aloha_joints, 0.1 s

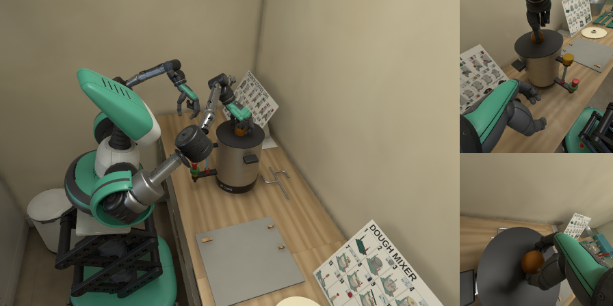R joints 139 -5 -99 60 88 -106 99, 571 59 292, 0 -1 -100, 75 -66 1, 42, tips 14 17 124, 24 74 125, 6 73 125, -10 42 56, -22 41 51. L joints 115 91 -65 122 123 -85 24, 376 251 269, -29 -31 -90, -90 41 15, 37, tips 15 -20 124, 24 -73 125, 6 -73 125, -10 -40 66, -22 -39 60. Torso joints 146. Base. Camera 166 -917 1034, 27 72 -64, 95 -30 6
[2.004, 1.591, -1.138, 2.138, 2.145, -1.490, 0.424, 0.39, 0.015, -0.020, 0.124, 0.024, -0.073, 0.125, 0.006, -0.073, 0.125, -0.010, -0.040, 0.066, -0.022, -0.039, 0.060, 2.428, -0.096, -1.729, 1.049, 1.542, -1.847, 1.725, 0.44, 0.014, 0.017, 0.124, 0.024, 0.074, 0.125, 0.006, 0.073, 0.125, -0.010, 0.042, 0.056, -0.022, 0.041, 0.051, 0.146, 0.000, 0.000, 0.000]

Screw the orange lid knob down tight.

[2.004, 1.591, -1.138, 2.138, 2.144, -1.489, 0.424, 0.39, 0.015, -0.021, 0.124, 0.024, -0.073, 0.125, 0.006, -0.073, 0.125, -0.010, -0.040, 0.065, -0.021, -0.039, 0.060, 2.425, -0.055, -1.712, 1.104, 1.531, -1.803, 1.663, 0.45, 0.014, 0.016, 0.124, 0.024, 0.075, 0.125, 0.006, 0.074, 0.125, -0.010, 0.042, 0.057, -0.021, 0.041, 0.051, 0.146, 0.000, 0.000, 0.000]
